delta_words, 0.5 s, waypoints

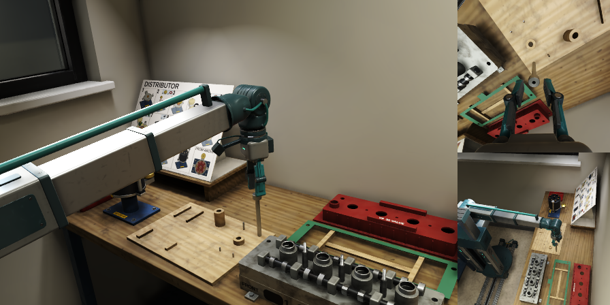R 36 431 910, 0 100 0, -31 0 95, 37. Base. Camera 587, -3 34 94, 100 8 0

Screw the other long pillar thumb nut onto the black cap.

R down 18
